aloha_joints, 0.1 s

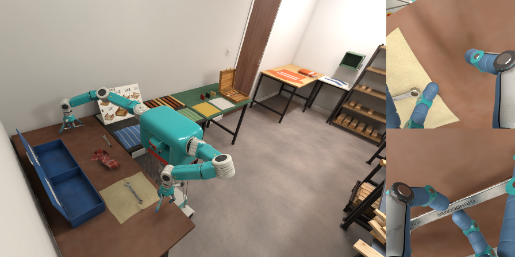R joints 75 90 -107 53 -56 69 -129, 383 -730 51, -1 0 -100, 14 -99 0, 10, tips 0 -11 110, 87 0 116, 0 12 111, -86 0 116. L joints 120 84 -125 139 98 -60 -7, 316 301 106, 0 0 -100, -27 96 0, 45, tips 0 29 123, 96 0 108, 0 -29 123, -96 0 108. Torso joints 381. Base. Camera 868 783 1116, -68 -47 -56, -65 75 15
[2.103, 1.463, -2.174, 2.418, 1.703, -1.055, -0.130, 0.36, 0.000, 0.029, 0.123, 0.096, 0.000, 0.108, 0.000, -0.029, 0.123, -0.096, 0.000, 0.108, 1.305, 1.579, -1.859, 0.918, -0.974, 1.205, -2.256, 0.08, 0.000, -0.011, 0.110, 0.087, 0.000, 0.116, 0.000, 0.012, 0.111, -0.086, 0.000, 0.116, 0.381, 0.000, 0.000, 0.000]

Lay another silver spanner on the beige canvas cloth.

[2.103, 1.464, -2.174, 2.419, 1.702, -1.055, -0.131, 0.36, 0.000, 0.029, 0.123, 0.097, 0.000, 0.108, 0.000, -0.029, 0.123, -0.097, 0.000, 0.108, 1.307, 1.579, -1.858, 0.916, -0.975, 1.210, -2.257, 0.00, 0.000, -0.008, 0.108, 0.090, 0.000, 0.114, 0.000, 0.005, 0.107, -0.084, 0.000, 0.117, 0.381, 0.000, 0.000, 0.000]
